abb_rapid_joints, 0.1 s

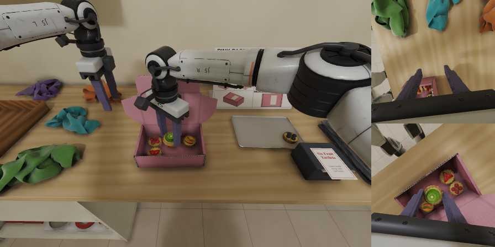R joints 99 -4 -103 62 -76 82 -74, 505 56 107, 0 0 -100, 67 75 0, 55. L joints 109 26 -115 52 -69 89 -68, 610 273 184, 1 4 -100, 100 -1 0, 64. Torso joints 371. Base. Camera 153 1 505, 73 1 -69, 1 -100 0
T_ROB_R: MoveAbsJ [99.0,-3.5,-102.9,62.1,-75.9,82.4,-74.5], vmax, fine, tool0;
T_ROB_R: g_MoveTo 55.0;
T_ROB_L: MoveAbsJ [109.3,25.8,-114.8,52.1,-68.7,89.0,-68.1], vmax, fine, tool0;
T_ROB_L: g_MoveTo 64.1;
Set_torso [371.4];
Set_base [0.0,0.0,0.0];

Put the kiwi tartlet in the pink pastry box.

T_ROB_R: MoveAbsJ [98.2,-3.5,-103.3,62.4,-76.4,81.7,-74.3], vmax, fine, tool0;
T_ROB_R: g_MoveTo 53.8;
T_ROB_L: MoveAbsJ [109.3,25.8,-114.8,52.0,-68.7,89.1,-68.1], vmax, fine, tool0;
